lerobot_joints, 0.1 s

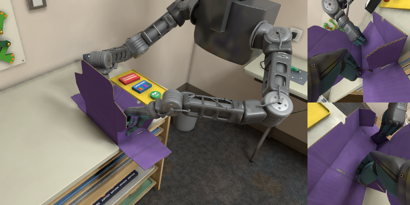R joints 48 18 -35 75 49 -87 -58, 638 -153 836, 18 -31 -93, 14 95 -29, 0, tips 17 39 122, 20 52 121, 4 52 121, -13 56 122. L joints 63 35 -71 87 69 -39 -34, 655 53 870, 46 -4 -89, -25 95 -17, 0, tips 13 -42 123, 17 -52 125, 6 -45 63, -10 -43 56. Torso joints 281. Base. Camera 1106 614 1577, -57 -55 -61, -73 67 8
{"right_j1.pos": 48.4, "right_j2.pos": 18.4, "right_j3.pos": -35.3, "right_j4.pos": 74.9, "right_j5.pos": 49.3, "right_j6.pos": -86.9, "right_j7.pos": -58.2, "right_grip.pos": 0, "right_thumb_x.pos": 16.5, "right_thumb_y.pos": 39.4, "right_thumb_z.pos": 121.8, "right_index_x.pos": 19.8, "right_index_y.pos": 51.9, "right_index_z.pos": 121.4, "right_middle_x.pos": 4.0, "right_middle_y.pos": 51.9, "right_middle_z.pos": 121.0, "right_ring_x.pos": -12.6, "right_ring_y.pos": 55.9, "right_ring_z.pos": 121.7, "left_j1.pos": 63.2, "left_j2.pos": 34.9, "left_j3.pos": -71.4, "left_j4.pos": 87.2, "left_j5.pos": 69.1, "left_j6.pos": -38.7, "left_j7.pos": -33.7, "left_grip.pos": 0, "left_thumb_x.pos": 13.5, "left_thumb_y.pos": -41.6, "left_thumb_z.pos": 123.0, "left_index_x.pos": 16.5, "left_index_y.pos": -52.0, "left_index_z.pos": 125.3, "left_middle_x.pos": 6.3, "left_middle_y.pos": -44.5, "left_middle_z.pos": 62.9, "left_ring_x.pos": -10.1, "left_ring_y.pos": -43.5, "left_ring_z.pos": 55.9, "t1.pos": 280.7, "forward.pos": 0.0, "left.pos": 0.0, "turn_left.pos": 0.0}

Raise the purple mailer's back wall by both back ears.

{"right_j1.pos": 47.9, "right_j2.pos": 18.2, "right_j3.pos": -35.6, "right_j4.pos": 74.3, "right_j5.pos": 49.1, "right_j6.pos": -86.1, "right_j7.pos": -58.4, "right_grip.pos": 0, "right_thumb_x.pos": 19.4, "right_thumb_y.pos": 66.6, "right_thumb_z.pos": 108.2, "right_index_x.pos": 19.8, "right_index_y.pos": 43.1, "right_index_z.pos": 117.7, "right_middle_x.pos": 4.0, "right_middle_y.pos": 51.6, "right_middle_z.pos": 120.8, "right_ring_x.pos": -12.6, "right_ring_y.pos": 55.5, "right_ring_z.pos": 121.7, "left_j1.pos": 63.0, "left_j2.pos": 34.9, "left_j3.pos": -71.6, "left_j4.pos": 86.7, "left_j5.pos": 69.4, "left_j6.pos": -38.9, "left_j7.pos": -34.1, "left_grip.pos": 0, "left_thumb_x.pos": 22.5, "left_thumb_y.pos": -56.6, "left_thumb_z.pos": 117.0, "left_index_x.pos": 19.5, "left_index_y.pos": -36.0, "left_index_z.pos": 118.3, "left_middle_x.pos": 6.3, "left_middle_y.pos": -44.5, "left_middle_z.pos": 62.8, "left_ring_x.pos": -10.1, "left_ring_y.pos": -43.6, "left_ring_z.pos": 56.0, "t1.pos": 279.8, "forward.pos": 0.0, "left.pos": 0.1, "turn_left.pos": 0.0}
